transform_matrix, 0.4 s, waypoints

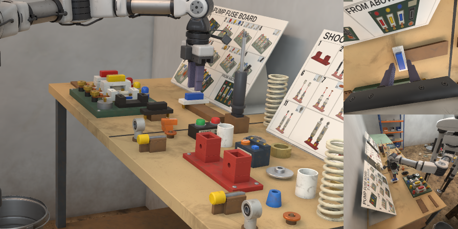R 707 -364 841, 0 0 -100, -57 -82 0, 31. Base. Camera -728 -1085 1208, 84 46 -28, 50 -87 6
matrix: 0.821 -0.571 0.004 0.707 -0.571 -0.821 -0.001 -0.364 0.004 -0.001 -1.000 0.841; gripper: 0.031
base: 0.000 0.000 0.000

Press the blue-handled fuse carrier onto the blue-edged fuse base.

matrix: 0.821 -0.571 0.004 0.707 -0.571 -0.821 -0.004 -0.365 0.006 0.001 -1.000 0.832
